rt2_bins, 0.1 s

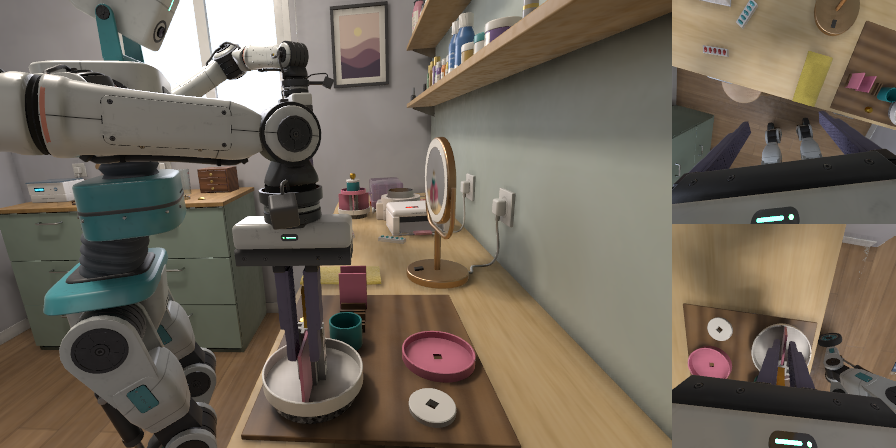R 302 -544 104, 0 0 -100, -91 42 0, 16. L 441 -12 291, 0 0 -100, 0 -100 0, 128. Base. Camera 228 -921 361, 30 92 -25, 94 -33 -5

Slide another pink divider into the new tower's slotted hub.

0 128 128 144 128 128 119 223 128 128 128 128 128 128 0 128 128 128
